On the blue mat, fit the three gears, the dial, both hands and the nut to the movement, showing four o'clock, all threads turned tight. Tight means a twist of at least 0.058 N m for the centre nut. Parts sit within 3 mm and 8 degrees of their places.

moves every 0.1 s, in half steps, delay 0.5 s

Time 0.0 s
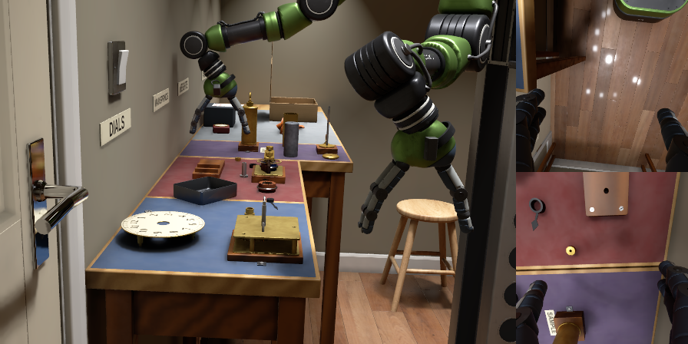C513 R476566663500600500400500497126t500425646i512574647m488574647e540479665 L562566462500600500600500503126t500575645i512426647m488426647e593502532

R503498501 L503498501
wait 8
R501498502
R492502502499500507500
R483504501500502513500t500504500i500496500m500496500
R487496504498510523500t500512500i500488500m500488500
R495482504495518531500
R507472505495524536500t500511499i500490499m500490499
R512468506493526537500t500511499i500490499m500490499
R523462507491532537500t500511500i500489500m500489500
R545454510486546540500t500512500i500488500m500488500
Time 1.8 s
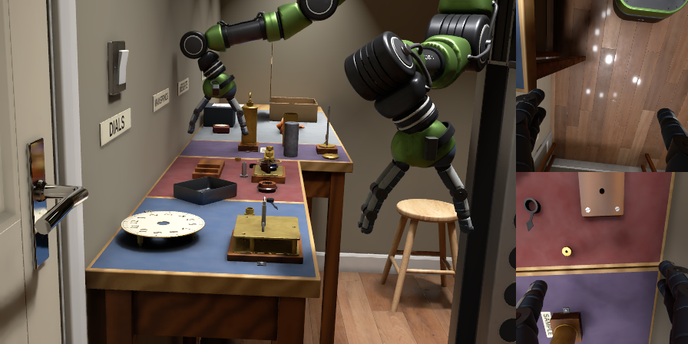C513 R474566662495600500400495497126t500428646i512571647m488571647e542481665 L562566462500600500600500503126t500575645i512426647m488426647e593502532

R565440511478562537500t500513497i500487497m500487497
R578426514468578526500t500512493i500488493m500488493
R584416518459586511500t500513486i500487486m500487486
R587418520453590503500t500512487i500488487m500488487
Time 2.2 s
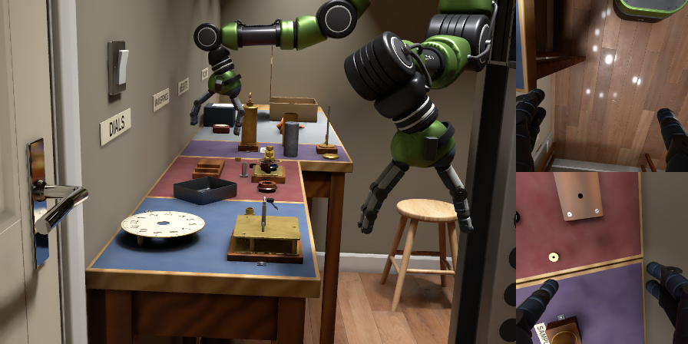C513 R474562663475597499404475512096t500443645i512556646m488556646e560494667 L562566462500600500600500503126t500575645i512426647m488426647e593502532

R598422524450590497500t500511491i500489491m500489491
R613428528452588492500t500511496i500489496m500489496
R629440529457584485500t500510499i500490499m500490499
R639462531468576480500t500512500i500488500m500488500
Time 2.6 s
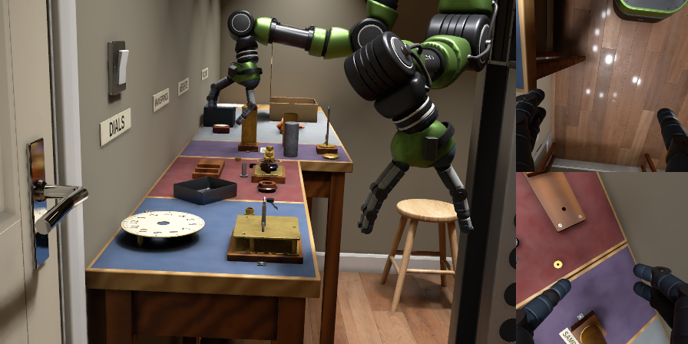C513 R484551665456590500423462551064t500459641i512540642m488540642e584504669 L562566462500600500600500503126t500575645i512426647m488426647e593502532

R633488527479562475500t500505498i500497499m500497499
R607514524489544472500t500502500i500499500m500499500
R573526518496528473500t500503498i500498499m500498499
R539522512t500510495i500492497m500492497
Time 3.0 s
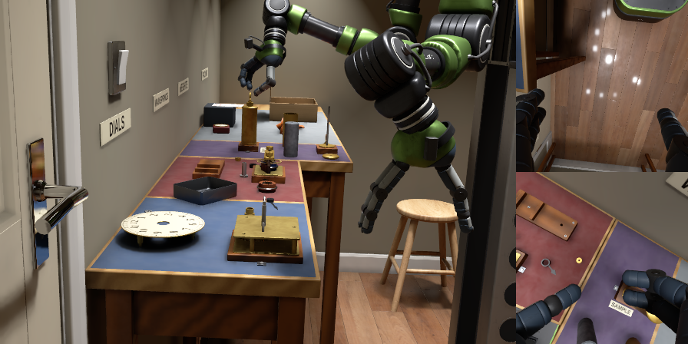C513 R502537669457590498462484591035t500473630i512526631m488526631e604507668 L562566462500600500600500503126t500575645i512426647m488426647e593502532

R516510506500506491500t500503501i500496501m500496501
Rt500505498i500496499m500496499
Rt500497503i500501502m500501502
L504498503
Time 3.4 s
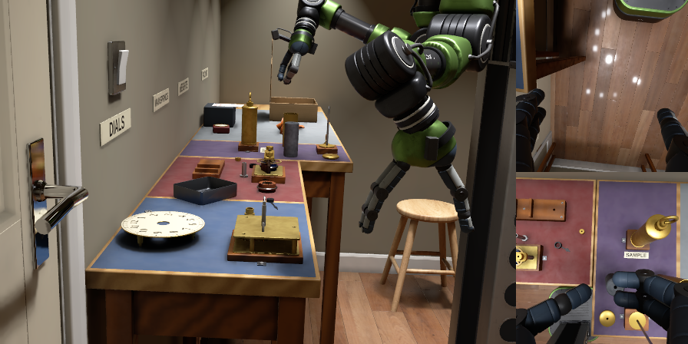C513 R525536674472596500497499600021t500481629i512519630m488519630e618506663 L562566462500600500600500504126t500575645i512426647m488426647e593502532

hold
hold
R504500503
hold
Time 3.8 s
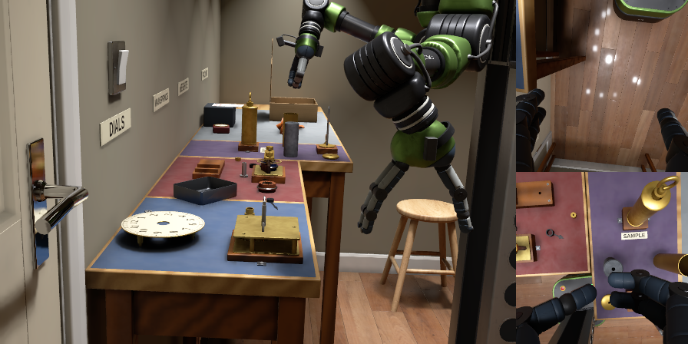C513 R527538674476597501499499600010t500487627i512514629m488514629e618506663 L562566462500600500600500503126t500575645i512426647m488426647e593502532

hold
hold
B501502500
B504508500
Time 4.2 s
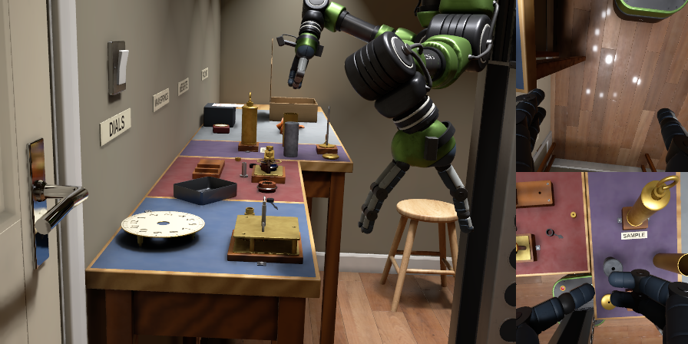C513 R527538674476597501499499600014t500484629i512515631m488515631e618506663 L562566462500600500600500503126t500575645i512426647m488426647e593502532

B510518500
B516529500
B522539500
B526547501
B529553501
R499500498 B531557500
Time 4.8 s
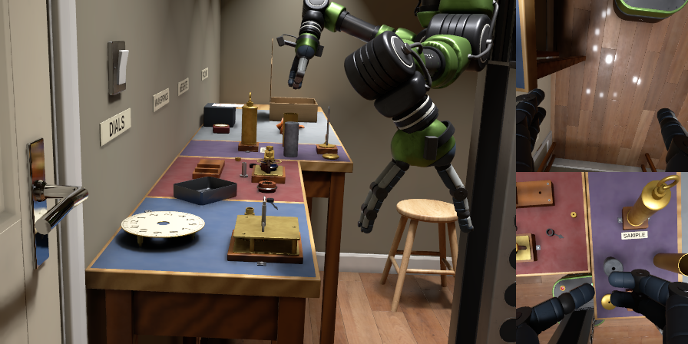C513 R527538673476597501499499600014t500484629i512515631m488515631e617506659 L562566461500600500600500503126t500575645i512426647m488426647e592502529

B532558500
B531557500
B529554501
B527549500
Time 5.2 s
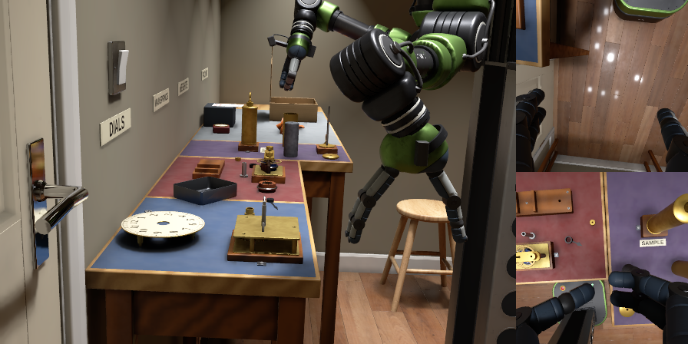C513 R516538652476597501499499600014t500484629i512515631m488515631e607506640 L551566439500600500600500504126t500575645i512426647m488426647e582502509

B523542500
B518533500
B513523501
B507513500
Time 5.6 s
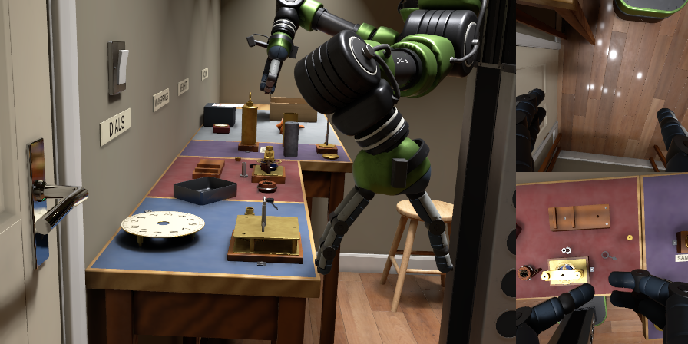C513 R503538627476597501499499600014t500484629i512515631m488515631e595506615 L538567414500600500600500504126t500575645i512426647m488426647e570502485

hold
hold
hold
hold
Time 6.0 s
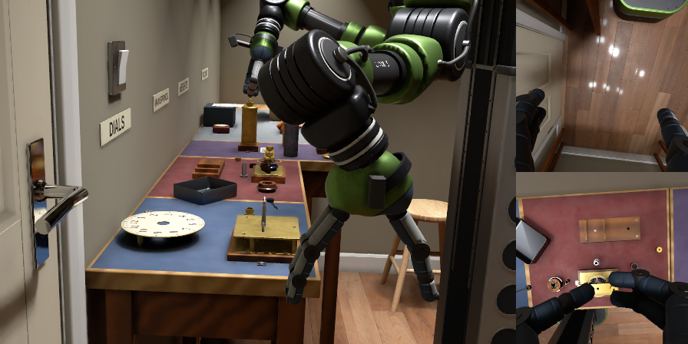C513 R496538612476597501499499600014t500484629i512515631m488515631e587506600 L531567400500600501600500504126t500575645i512426647m488426647e562502470

hold
hold
hold
hold
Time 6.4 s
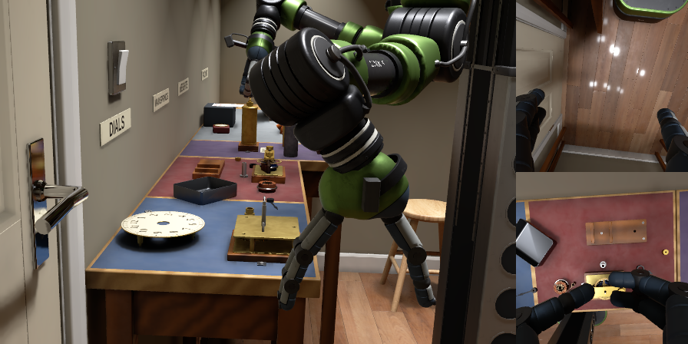C513 R496538612476597501499499600014t500484629i512515631m488515631e587506599 L531566399500600500600500504126t500575645i512426647m488426647e562502469

hold
hold
hold
hold
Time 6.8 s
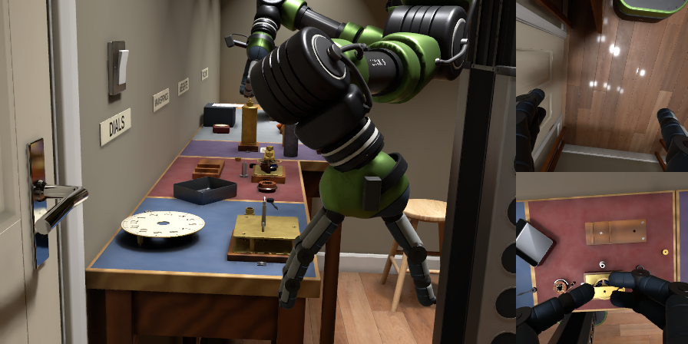C513 R495538611476597501499499600014t500484629i512515631m488515631e587506599 L530566398500600500600500504126t500575645i512426647m488426647e562502468

R500526500500496496500
R501556497499490489500
R502590499500484482500
R500612500500480476500
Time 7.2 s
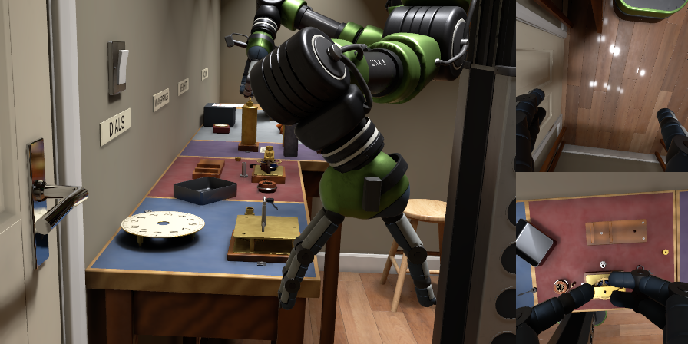C513 R495538611476597501499499600014t500484629i512515631m488515631e587506599 L531566399500600500600500504126t500575645i512426647m488426647e562502469

R500624500501480475500
R498622501501480475500
R500602500501484479500
R502578499502488486500
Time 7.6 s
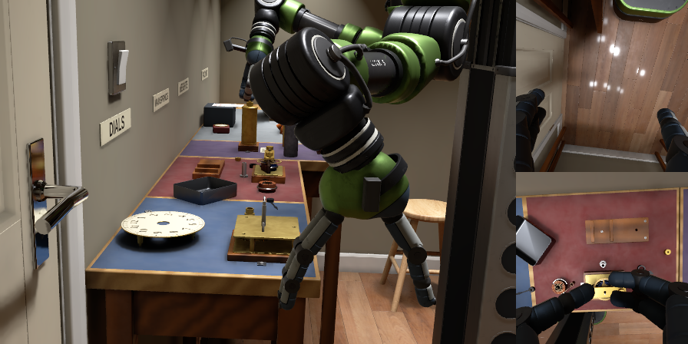C513 R495544610480598500496499600014t500484629i512515631m488515631e585506600 L531566398500600500600500504126t500575645i512426647m488426647e562502469

R503544501501492493500
R503520501501496497500
hold
hold
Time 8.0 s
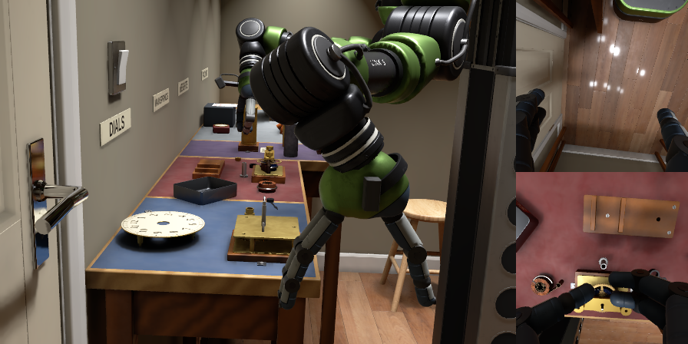C513 R495565610495600499483500599014t500484629i512515631m488515631e576507603 L531566399500600500600500504126t500575645i512426647m488426647e562502469

hold
R503512501
R503526501
R503538501
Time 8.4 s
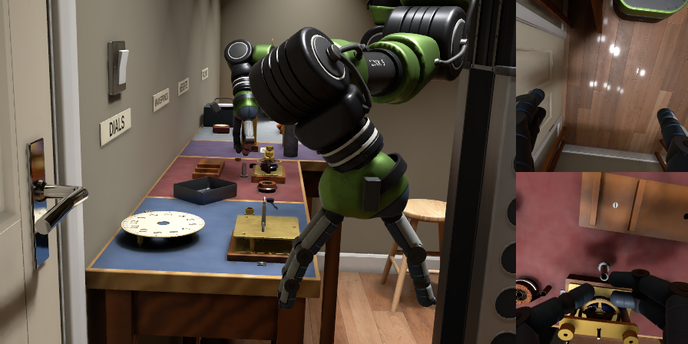C513 R495573610500600500479500598014t500484629i512515631m488515631e574507604 L531566399500600500600500504126t500575645i512426647m488426647e562502469

R501538502
R501534502
R501526502t500504500i500496500m500496500
Rt500505500i500495500m500495500
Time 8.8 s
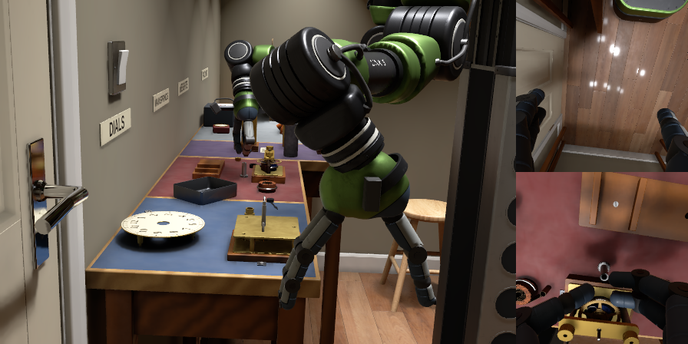C513 R495574610500600500479500598014t500484629i512515631m488515631e574507604 L531566399500600500600500504126t500575645i512426647m488426647e562502469

R501506502t500505500i500495500m500495500
Rt500505500i500495500m500495500
Rt500505500i500495500m500495500
Rt500505500i500495500m500495500
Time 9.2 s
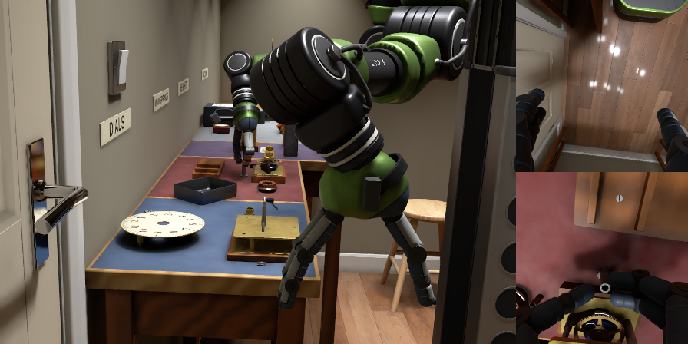C513 R495581610500600500479500598013t500484629i512515631m488515631e572507604 L531566399500600500600500504126t500575645i512426647m488426647e562502469

Rt500501499i500499499m500499499
hold
R503500501
Rt500503499i500498499m500498499
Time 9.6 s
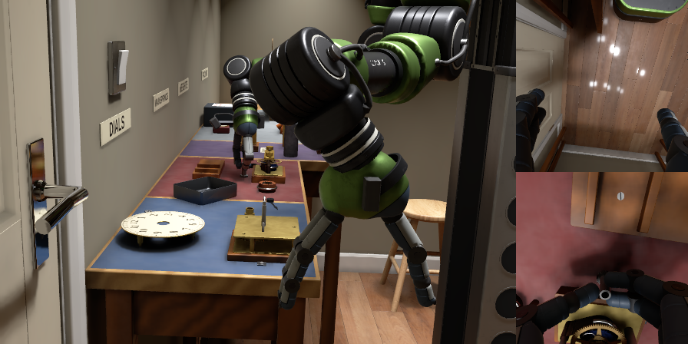C513 R495582610500600500479500598002t500490629i512509631m488509631e572507604 L531566399500600500600500504126t500575645i512426647m488426647e562502469

hold
hold
hold
R502476495
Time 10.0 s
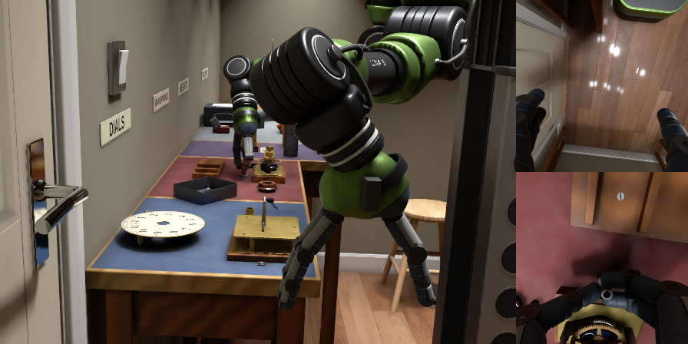C513 R495582610500600500479500598000t500491629i512508631m488508631e572507604 L531566399500600500600500504126t500575645i512426647m488426647e562502469

R505452482
R505434446
R511432411
R514436376
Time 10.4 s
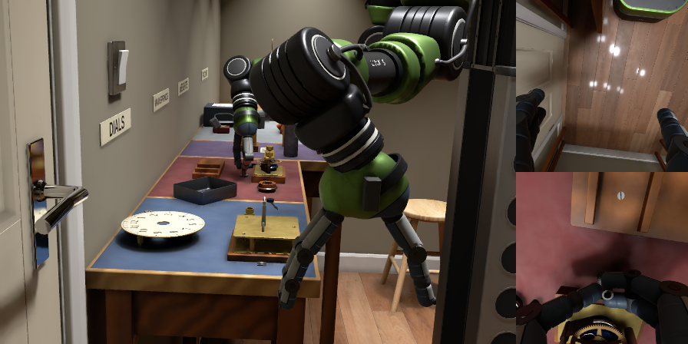C513 R495582610500600500479500598000t500492629i512508631m488508630e572507604 L531566399500600500600500504126t500575645i512426647m488426647e562502469

R515444360500500500500
R515454351
R514462349
R516466348
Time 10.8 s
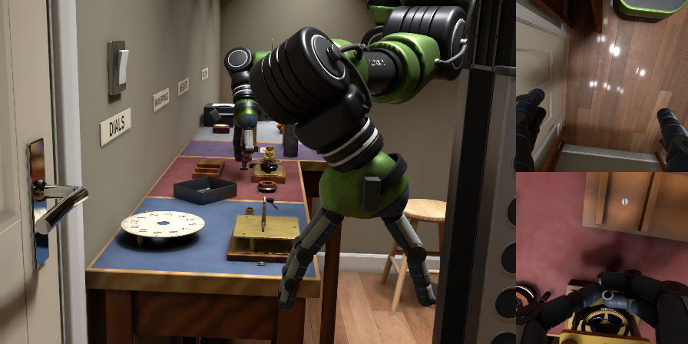C513 R496574605500600500479500598000t500492629i512508631m488508630e576507603 L531566399500600500600500504126t500575645i512426647m488426647e562502469

R515470346
R516472344
R516476344
R516478344
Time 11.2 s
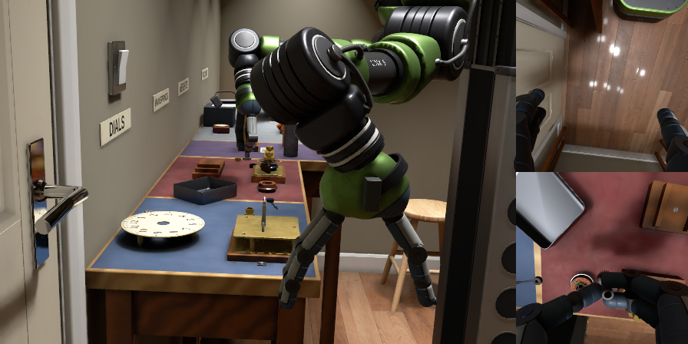C513 R498565580500600501479499598000t500492629i512508631m488508630e580507604 L531566398500600500600500504126t500575645i512426647m488426647e562502469

R514480345
R514482343
R514484343
R515488342
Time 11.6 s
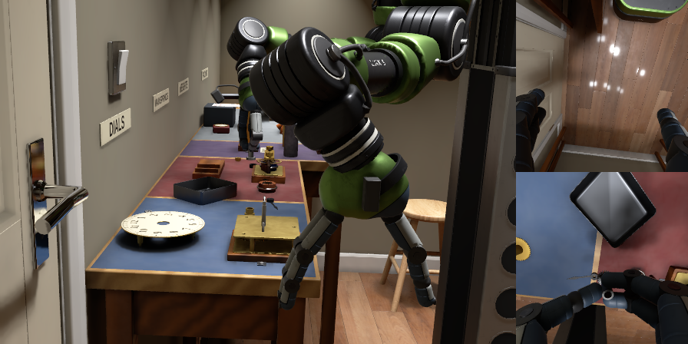C513 R500559553500600501479499598000t500492629i512508631m488508630e575507604 L531566399500600500600500504126t500575645i512426647m488426647e562502469

R514492345
R514496349
R512502359
R510514391
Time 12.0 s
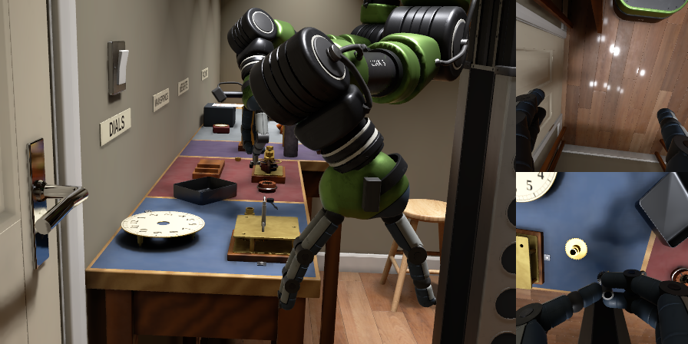C513 R503556522500600501479499598000t500492629i512508631m488508630e565506595 L531566398500600500600500504126t500575645i512426647m488426647e562502469

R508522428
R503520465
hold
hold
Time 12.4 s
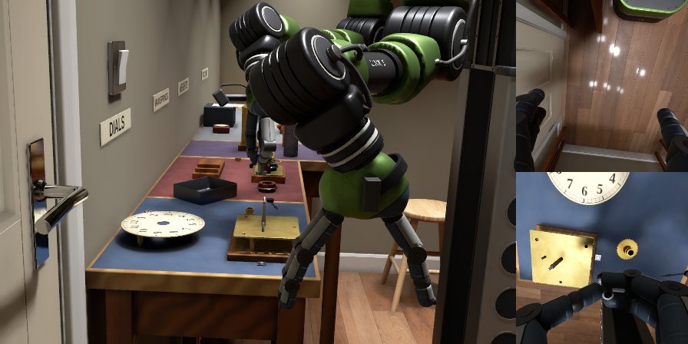C513 R506555495500600501479499598000t500492629i512508631m488508630e556502580 L531566398500600500600500504126t500575645i512426647m488426647e562502469

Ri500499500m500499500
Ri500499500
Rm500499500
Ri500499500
